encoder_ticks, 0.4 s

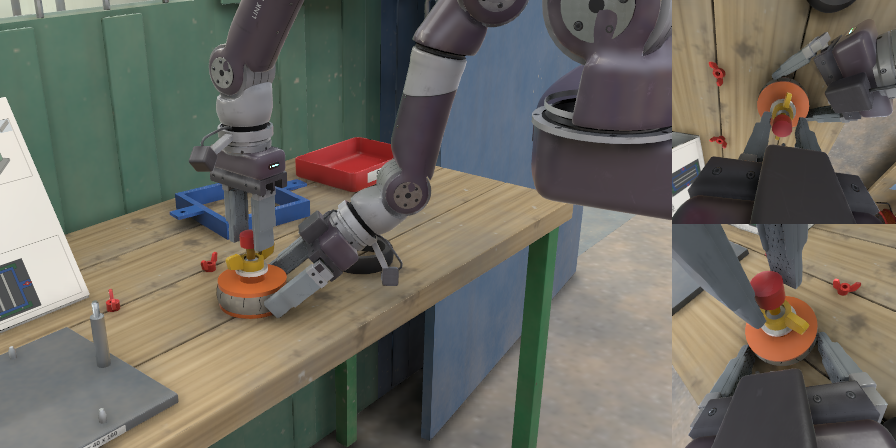R joints -35 54 68 45 0 -38 0, 484 110 821, 64 45 -62, 58 -82 0, 92. L joints -8 45 38 64 0 33 -93, 509 128 901, 0 0 -100, -98 19 0, 37. Torso joints 810. Base. Camera -71 905 1312, 46 -80 -38, -87 -50 -1
1647,2659,2817,2558,2048,1621,2046,92,1958,2559,2476,2779,2045,2423,995,37,810,0,0,2048

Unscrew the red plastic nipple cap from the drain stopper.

1647,2665,2812,2555,2050,1631,2044,79,1959,2548,2499,2760,2044,2429,995,0,810,0,0,2048
